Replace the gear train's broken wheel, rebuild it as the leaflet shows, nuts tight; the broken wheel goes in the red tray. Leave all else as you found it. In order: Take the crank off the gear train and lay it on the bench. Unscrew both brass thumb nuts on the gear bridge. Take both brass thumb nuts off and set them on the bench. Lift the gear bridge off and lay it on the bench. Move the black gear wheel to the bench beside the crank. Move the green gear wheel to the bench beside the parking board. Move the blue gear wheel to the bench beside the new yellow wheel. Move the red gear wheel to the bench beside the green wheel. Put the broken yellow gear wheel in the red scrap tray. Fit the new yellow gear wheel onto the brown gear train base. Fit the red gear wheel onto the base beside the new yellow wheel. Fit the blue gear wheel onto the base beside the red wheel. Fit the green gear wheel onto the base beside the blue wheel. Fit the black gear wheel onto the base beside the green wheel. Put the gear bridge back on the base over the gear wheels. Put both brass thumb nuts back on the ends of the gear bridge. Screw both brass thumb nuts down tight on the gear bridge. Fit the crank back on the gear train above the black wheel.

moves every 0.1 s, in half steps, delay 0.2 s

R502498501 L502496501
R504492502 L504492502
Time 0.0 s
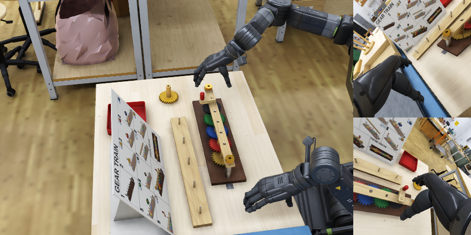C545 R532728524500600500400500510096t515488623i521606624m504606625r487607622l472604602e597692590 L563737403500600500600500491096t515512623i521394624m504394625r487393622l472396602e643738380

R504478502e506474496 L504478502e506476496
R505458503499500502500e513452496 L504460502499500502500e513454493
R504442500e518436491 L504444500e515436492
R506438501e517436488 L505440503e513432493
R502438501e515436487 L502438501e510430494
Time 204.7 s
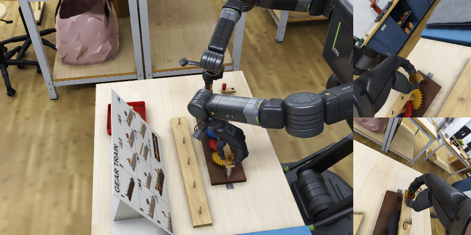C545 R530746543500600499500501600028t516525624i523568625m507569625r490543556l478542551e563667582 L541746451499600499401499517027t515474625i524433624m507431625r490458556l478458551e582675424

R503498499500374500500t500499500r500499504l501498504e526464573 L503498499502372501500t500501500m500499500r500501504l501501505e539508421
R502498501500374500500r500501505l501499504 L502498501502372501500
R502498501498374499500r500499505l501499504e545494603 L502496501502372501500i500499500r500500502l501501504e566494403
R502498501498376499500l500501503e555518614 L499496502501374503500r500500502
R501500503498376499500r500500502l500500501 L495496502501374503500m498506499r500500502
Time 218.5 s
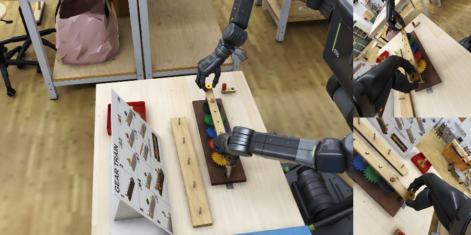C545 R530746542500600500407500462023t515526625i524564626m506565627r490540566l479540560e580663618 L542746451500600499521500402023t516472624i524434625m506434625r490460565l479461559e608673391

R504498502500504500500t502521493i498490497m500488495l500500497 L502496501500504500500t501483495i498510498m499509498r500500497l501499497
R502496501500528500500i498489497m500488495r500500497 L502496501500528500500m500509497
R502498501500556500500r500500497l501501498 L502496501500556500500t501482494i498510497r500500497e462510532
R502498501502574501500m499487495l501501498 L502496501500574500500t500481494i499511497r500499497l500500498
R503496504502578501500t505520494r500500497l501501498 L502496501500578500500l500500498
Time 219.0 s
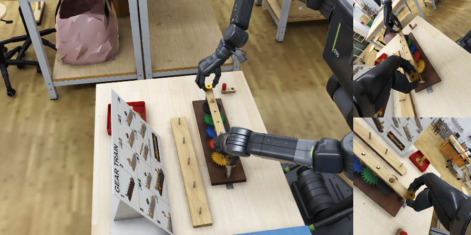C545 R530746542500600500401500485021t512528624i524563625m507565626r490540561l479540556e578664616 L541746451499600500497500400021t518471624i523434625m506435625r490460560l479460554e605675393

R503496504502578501500e463512444 L504496500500578500500t496481494i499513496r500499497l500500498
R504496502500578500500t510521494r500501497l500500498 L506496501498578499500m500506498l500499498
R503496499502578501500e464510437 L507496499498578499500
R504496500502578501500t513521494l500500498 L507498499498578499500t494482494r500499499e454502562
R504496497502578501500 L508498497498580499500
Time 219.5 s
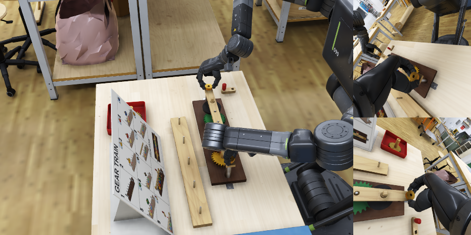C545 R530746543500600500410500543019t508529623i524563626m506563625r490541558l479541553e570668604 L541746451499600500443500418019t521470624i524434625m505438624r490459557l478459551e593677406

R504496497500574500500t517520494i497488496m500491496r499501499l500501498 L508498497498576499500t490482493r500498499l500499499
R501494494500548500500i497487495m500495498 L506498496500550500500
R497494492500522500500 L502498501500522500500t489481493i499509497m501506498
Rt518518494i497485495r500501499
hold
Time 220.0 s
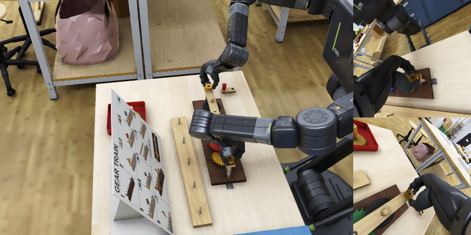C545 R531746544501600501439499580015t508531623i524564626m506559624r490542557l478542551e566671594 L542746451499600501411500453019t521470624i524436625m505437625r490457556l478458550e586678416

L502498501t487481493
Rt509509498i498492498m500498499 Lt493490497i499504499m501503499
R495496493497498501500t499500500i500499500m500499500 Lt501500500i500499500m500501500
Rt498500500i500501500m500501500 Lt500501500m500499500
Rt498499500i500501500 Lt500502500i500498500m500499500
R498496495499500502500t500499499i500502499m500501499 Lt498502500i500498500m500498500
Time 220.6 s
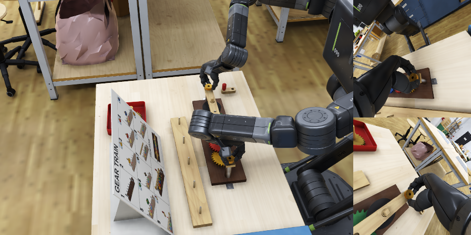C545 R531746543501600501440500580019t508529623i524565626m505561625r490542556l478542551e566671594 L542746451500600501411500454021t523471624i524435625m505435625r490457556l478458550e586678416

Rt501498499i500503499m500501499 Lt499503500i500497500m500497500
R499486497t504492500i500508499m500510499r500499504l500499503e499486497 L503488499t496507500i500493500m500492500r500501504l500501503
R501466498t506491501i500506500m501511500 L503466499t495507500m501493500
R515456510500506500500t506494501m501510500r500497505l501498506 L505454494500486500500t495504500r500502507l501502506e512470481
R539462530500520500500t504498501m501503501r500499505l500499503 L512454484499458502500t496501500m501499500l500501503
